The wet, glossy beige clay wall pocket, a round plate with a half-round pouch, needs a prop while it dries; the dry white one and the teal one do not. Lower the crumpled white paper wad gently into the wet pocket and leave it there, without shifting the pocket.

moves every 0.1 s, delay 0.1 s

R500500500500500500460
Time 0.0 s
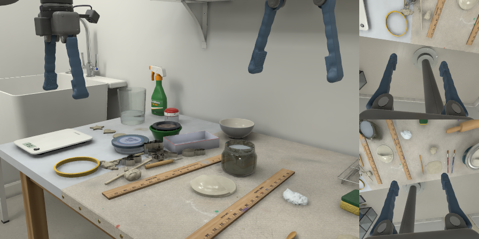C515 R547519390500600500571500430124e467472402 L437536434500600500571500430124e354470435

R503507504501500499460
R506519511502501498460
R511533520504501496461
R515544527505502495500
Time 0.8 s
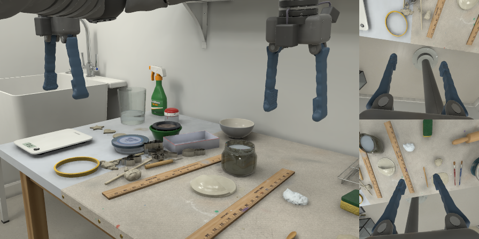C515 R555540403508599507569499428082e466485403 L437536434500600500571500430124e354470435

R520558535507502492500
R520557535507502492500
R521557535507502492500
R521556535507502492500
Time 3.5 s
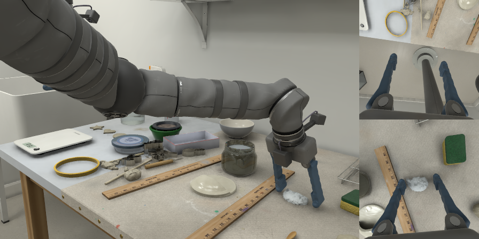C515 R573596432530592525564500423082e474525391 L437536434500600500571500430124e354470435

Re505534478
R500500500e508534475
Re511532474
Re513530472
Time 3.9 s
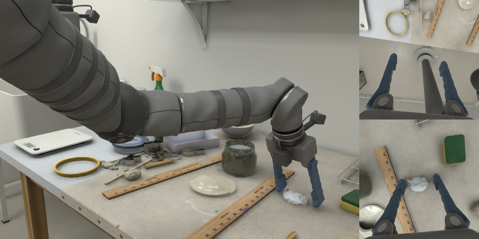C515 R573596432530592525564500423082e475534385 L437536434500600500571500430124e354470435

Re516529470
Re519526469
Re521524468
Re524520467
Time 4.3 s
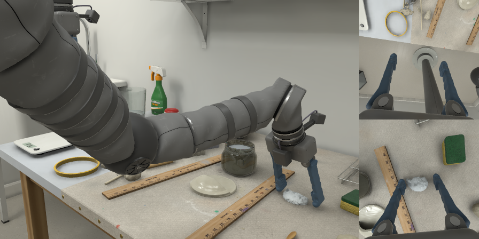C515 R573596432531592524564499423082e482545373 L437536434500600500571500430124e354470435

Re526517466
R500501500501499500460e528514467
R500502500e521509475
R500503500e513504486
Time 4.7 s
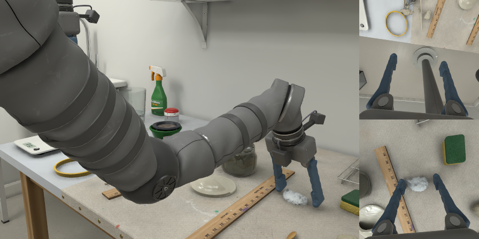C515 R573596432531592525564499423076e490551362 L437536434500600500571500430124e354470435

R500502500501500501500
R500502500
hold
hold
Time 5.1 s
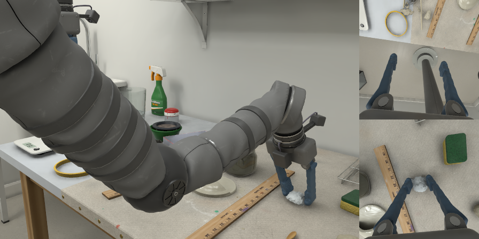C515 R573597432530592525564500423042e491551361 L437536434500600500571500430124e354470435

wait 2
R500499500
R500498500
R498493501
R495488501
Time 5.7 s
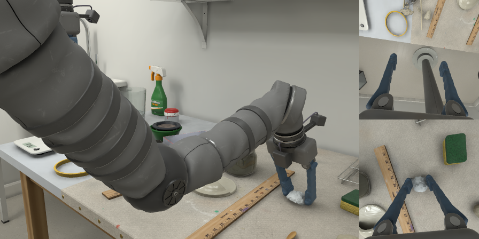C515 R573596432530592525564500423042e491551361 L437536434500600500571500430124e354470435

R487483503499501500500
R478482503499502501500
R464483506499503501500
R453486508498505502500
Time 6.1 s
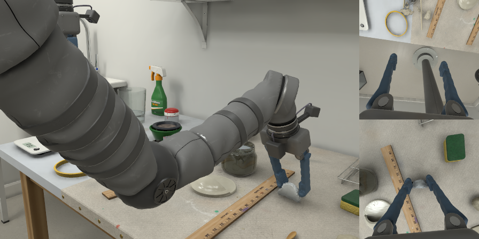C515 R566590433530592524563500422042e486551364 L437536434500600500571500430124e354470435

R444489510498506502500
R442491512498506503500
R444495516498505502500
R449498521498504502500e467497512
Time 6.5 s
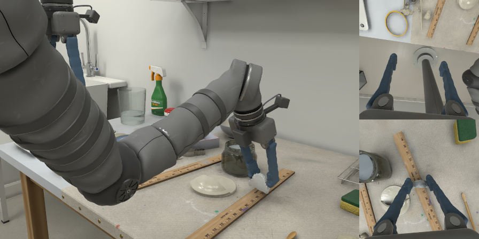C515 R547587437529593521557501418042e470553369 L437536434500600500571500430124e354470435

R457502529
R465505534
R472507535
R478507531
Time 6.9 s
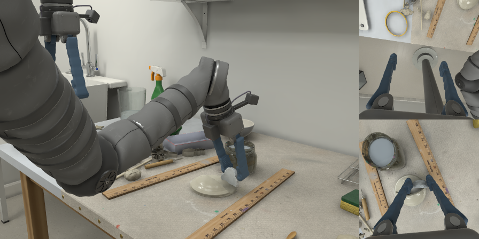C515 R534588447529594519556500417042e464550373 L437536434500600500571500430124e354470435

R486505520
hold
R498500503
hold
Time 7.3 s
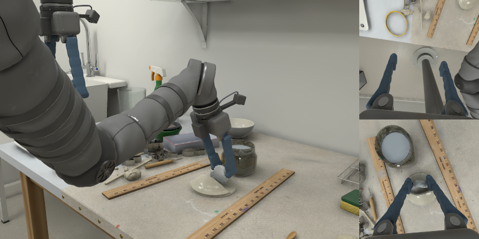C515 R530589452529594519556500417042e463549375 L437536434500600500571500430124e354470435

hold
hold
R503500501503501496500
R506500503506501492500
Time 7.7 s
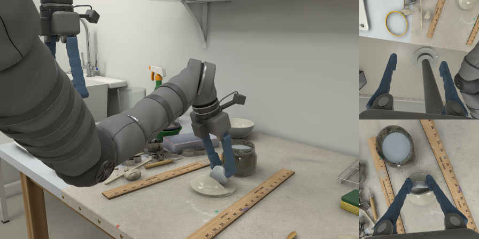C515 R530589452529594519556500417042e463549375 L437536434500600500571500430124e354470435

R509501504509500487500
R510501505510500484500
R510501505511500482500
R509500505511500483500
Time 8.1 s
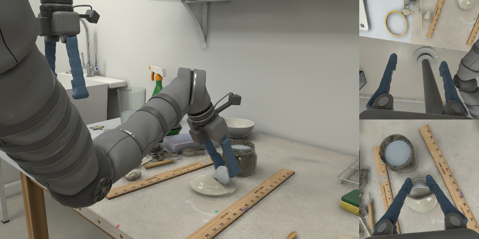C515 R533589454545585529555500416042e463556366 L437536434500600500571500430124e354470435

R507502504510499486500
R504504502507499490500
R499505499
R495505497
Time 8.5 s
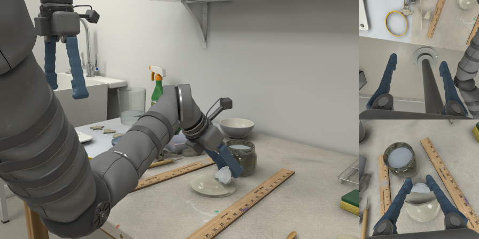C515 R535590455555575536555500417042e463561358 L437536434500600500571500430124e354470435

R492504496
R491505494e496505491
R491506493
R492506494499500502500
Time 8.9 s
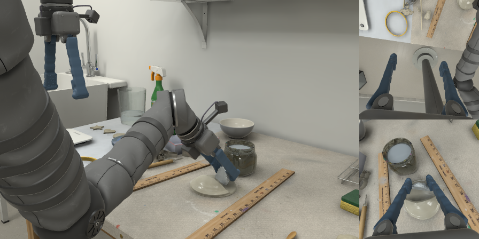C515 R533591453556574537556500417042e462562356 L437536434500600500571500430124e354470435

R492507495498500504500
R493506496497500506500
hold
hold
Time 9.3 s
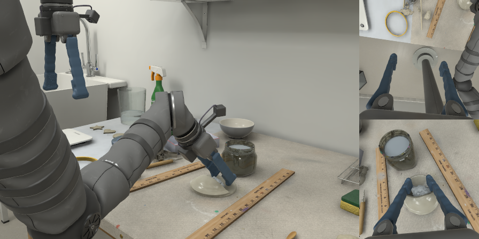C515 R530594451552578535555500417042e460563355 L437536434500600500571500430124e354470435

R499501500499500501500
hold
hold
R501501500497500504472
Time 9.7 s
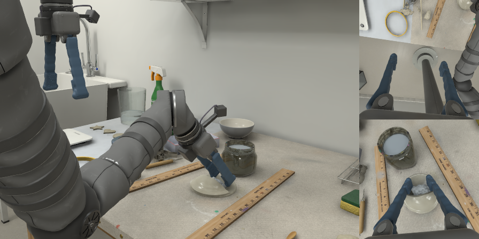C515 R530594451551579534555500417042e460563356 L437536434500600500571500430124e354470435

R501502501495500508500
R502503502492500512500
R501503502490500514500
R500502502490500514500
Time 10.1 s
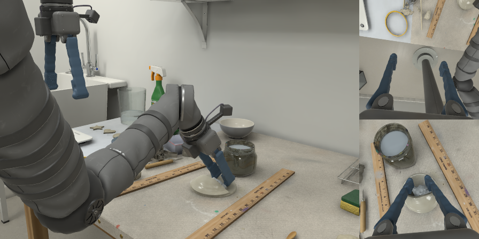C515 R530595452544585529555500417021e461560361 L437536434500600500571500430124e354470435

R497502500492500512500
R494502498494500509500
R492501496496500506500
R492501496497500504500
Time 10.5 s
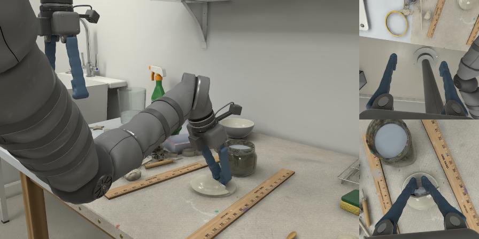C515 R529596451531593521556500417014e463553371 L437536434500600500571500430124e354470435

R494500497498500503500
hold
R501499500
R505495503
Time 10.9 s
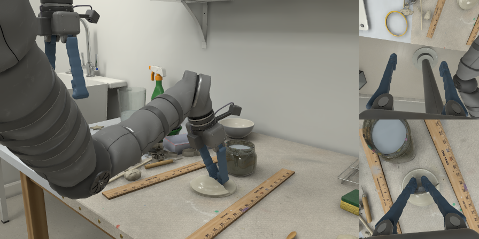C515 R527596451528594519556500417013e462552372 L437536434500600500571500430124e354470435

R508491505
R507492505
hold
hold
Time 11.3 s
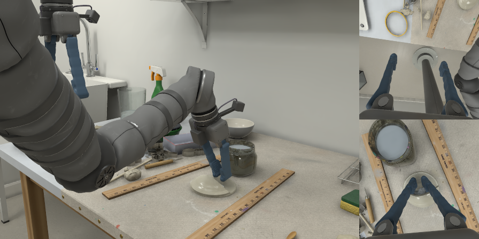C515 R529593452528594519556500417014e464550373 L437536434500600500571500430124e354470435

hold
R499489499500500500540
R498477498500500500540
R494463496500500500540
R490454493500500500540
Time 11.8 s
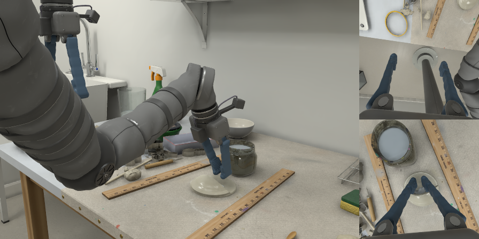C515 R529590452528594519556500417014e463549374 L437536434500600500571500430124e354470435

R483448490500500500540e477488513
R480447487500501500540e475487513
R479452486499501500529e480490510
R482460488e485491508
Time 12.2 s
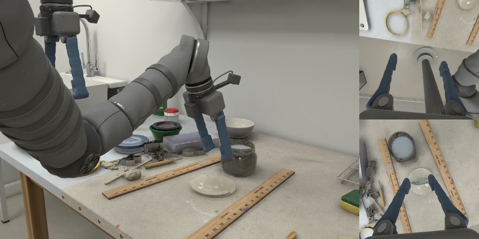C515 R525574449528594520556501417054e456546378 L437536434500600500571500430124e354470435

R488475492
hold
hold
hold
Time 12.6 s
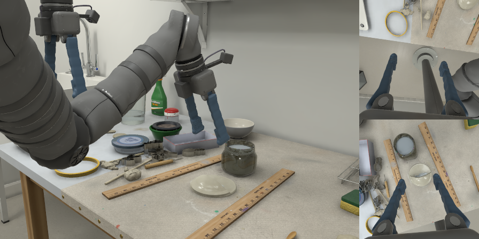C515 R520563446529594519555500417082e451543380 L437536434500600500571500430124e354470435

R500500500
hold
hold
hold
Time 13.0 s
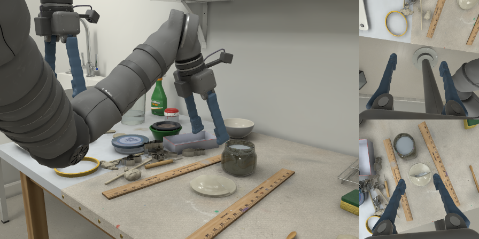C515 R520563446528594519555500417082e451543380 L437536434500600500571500430124e354470435

hold
hold
hold
